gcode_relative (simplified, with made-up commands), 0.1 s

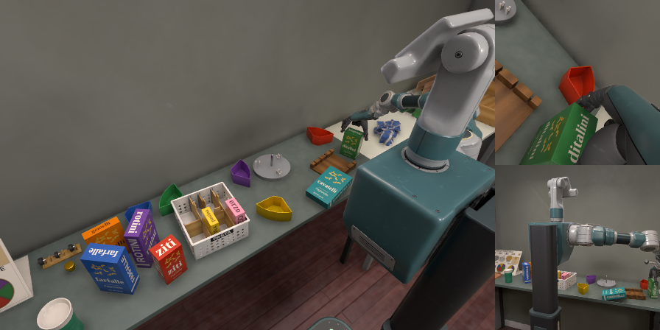R 552 -553 123, 0 -1 -100, 96 27 0, 96, tips 15 -10 124, 24 104 125, 6 105 126, -10 40 66, -21 39 60. Base. Camera -117 509 921, 63 -43 -65, -57 -82 -1

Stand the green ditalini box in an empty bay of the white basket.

G91 G1 X0.0 Y0.0 Z0.0 A0.0 B0.0 C0.0 S92.7
M100 (thumb) -0.4 5.2 1.2
M100 (index) 0.0 -6.3 1.1
M100 (middle) 0.0 -4.2 0.0
